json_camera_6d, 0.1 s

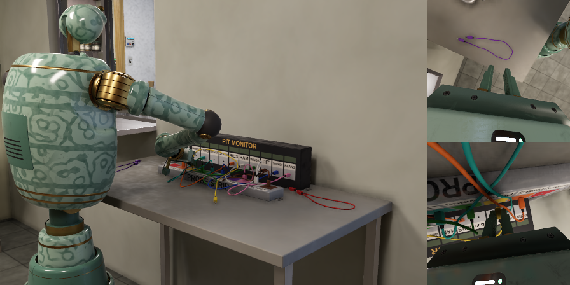R -92 82 1969, 42 35 84, -87 -8 48, 11. L -514 -142 2086, 25 97 2, -51 15 -85, 23. Base. Camera 1311, 0 -98 -18
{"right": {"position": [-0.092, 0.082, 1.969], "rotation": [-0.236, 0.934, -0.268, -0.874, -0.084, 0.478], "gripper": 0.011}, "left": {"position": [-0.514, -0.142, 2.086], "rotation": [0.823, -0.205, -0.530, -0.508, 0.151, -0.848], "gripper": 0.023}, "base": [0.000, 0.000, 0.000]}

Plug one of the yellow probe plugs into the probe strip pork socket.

{"right": {"position": [-0.092, 0.083, 1.970], "rotation": [-0.245, 0.928, -0.280, -0.875, -0.087, 0.477], "gripper": 0.000}, "left": {"position": [-0.513, -0.142, 2.087], "rotation": [0.823, -0.205, -0.529, -0.508, 0.150, -0.848], "gripper": 0.023}, "base": [0.000, 0.000, 0.000]}
